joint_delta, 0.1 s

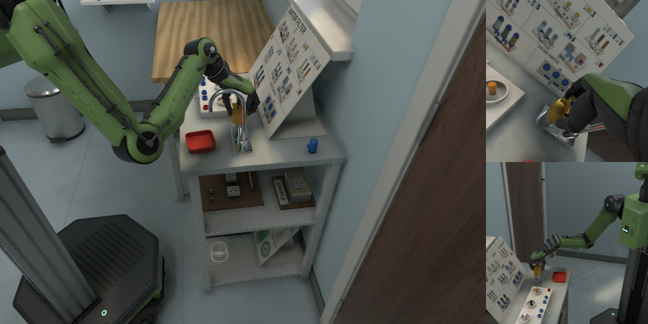R joints 7 26 112 -93 43, 481 -348 91, -3 -3 -100, 75 -66 0, 39, tips 18 20 124, 24 76 125, 6 72 125, -10 41 58. Torso joints 699. Base. Camera -195 -845 664, 59 42 -68, 59 -81 1

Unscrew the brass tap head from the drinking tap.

R502496499508425485t503547479i497473492m500478491r500500499 B500500500
